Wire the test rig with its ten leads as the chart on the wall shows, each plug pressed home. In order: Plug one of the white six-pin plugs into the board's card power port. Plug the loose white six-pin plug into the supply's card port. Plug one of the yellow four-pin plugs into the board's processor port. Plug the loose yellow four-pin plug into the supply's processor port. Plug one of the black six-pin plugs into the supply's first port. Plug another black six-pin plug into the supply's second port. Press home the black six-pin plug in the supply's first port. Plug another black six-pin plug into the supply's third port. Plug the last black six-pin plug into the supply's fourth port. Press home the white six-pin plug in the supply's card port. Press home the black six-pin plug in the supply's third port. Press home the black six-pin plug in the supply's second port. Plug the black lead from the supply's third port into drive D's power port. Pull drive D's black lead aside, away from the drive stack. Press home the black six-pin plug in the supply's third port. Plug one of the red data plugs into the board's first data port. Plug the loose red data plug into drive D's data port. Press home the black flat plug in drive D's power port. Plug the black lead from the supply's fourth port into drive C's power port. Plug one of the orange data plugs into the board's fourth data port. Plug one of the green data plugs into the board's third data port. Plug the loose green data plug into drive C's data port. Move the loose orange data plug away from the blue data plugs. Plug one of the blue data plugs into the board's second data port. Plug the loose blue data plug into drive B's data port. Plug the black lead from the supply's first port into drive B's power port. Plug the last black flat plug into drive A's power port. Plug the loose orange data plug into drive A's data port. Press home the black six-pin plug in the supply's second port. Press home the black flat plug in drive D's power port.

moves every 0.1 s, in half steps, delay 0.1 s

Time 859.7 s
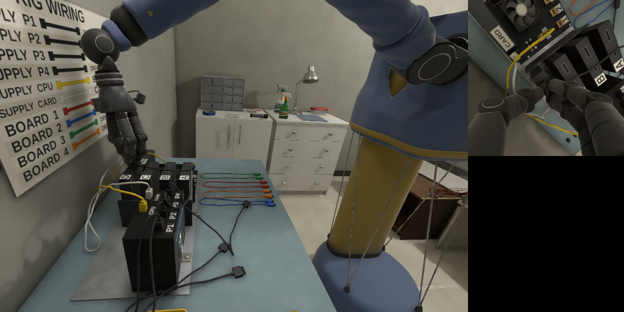C524 R430561384517598489581480445004t500486676i515513678m485513678e526430411

Rt500499500i500499500m500494500
Ri500500499m500494499
Rt500502499i500497499m500498499
Rt500508498i500494498m500497498
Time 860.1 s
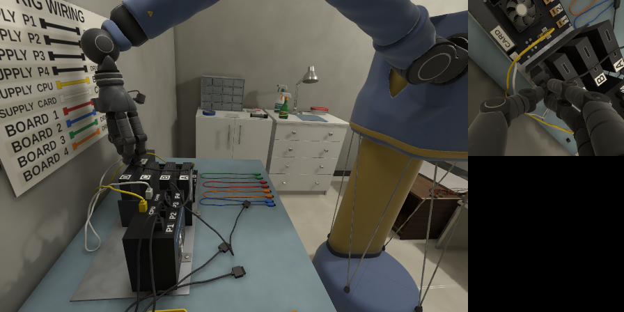C524 R430561384517598489581480445000t500486677i515511679m485507679e526430411

Rt500512496i500491497m500494497
Rt500513495i500489496m500491496
hold
hold
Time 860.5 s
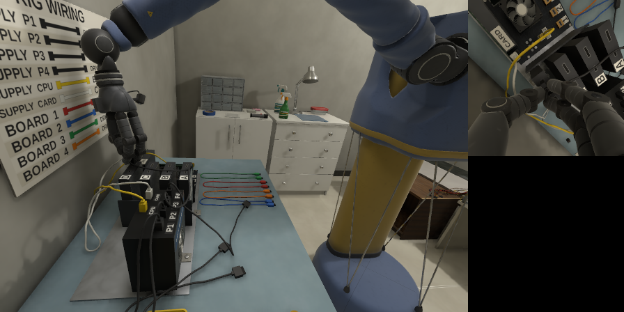C524 R430561384517598489581480445000t500489677i515511678m485506678e526430411

Rt500512495
hold
R504494501
hold
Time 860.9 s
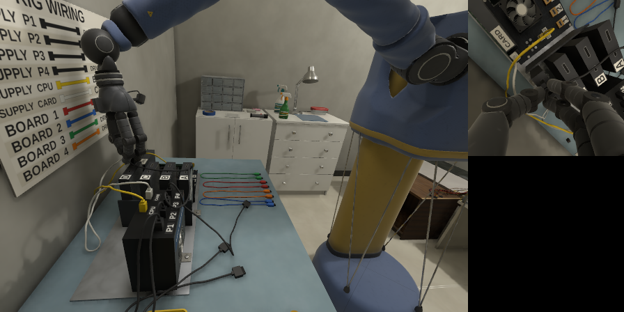C524 R430561384517598489581480445000t500490677i515511679m485505678e526430411

hold
hold
Rt500519490i500483492m500487493
R503498503t500528484i500475488m500479489
Rt500528483i500475487
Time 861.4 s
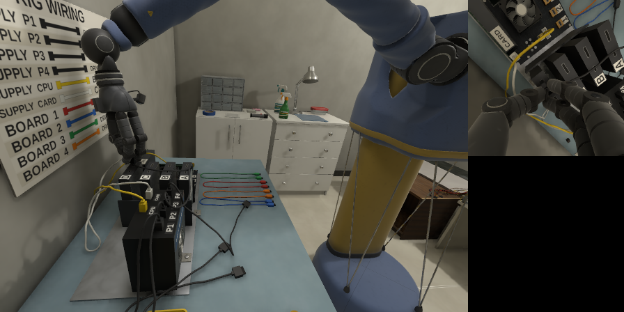C524 R430561384517598489581480445000t500490676i515511679m485505677e526429410

R501498501
R501500501i500474487
R503502500
R501504501
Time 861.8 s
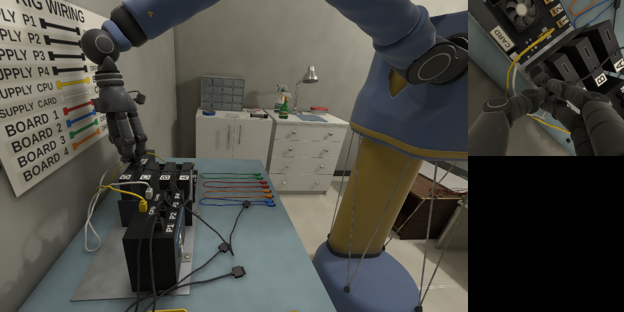C524 R430561384517598489581480445000t500492675i515511679m485499674e526430411

R503506503
R503506503
R501508501
hold
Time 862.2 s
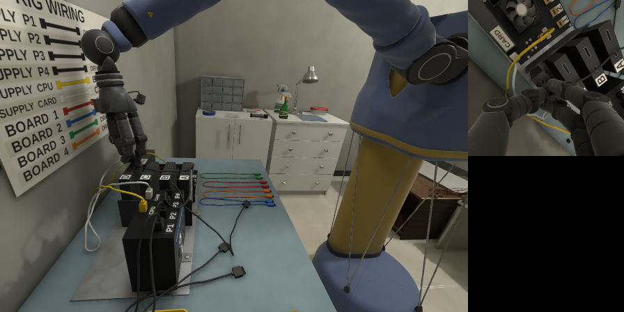C524 R430561384517598489581480445000t500492675i515511679m485499674e526430411

hold
hold
hold
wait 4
R504508501
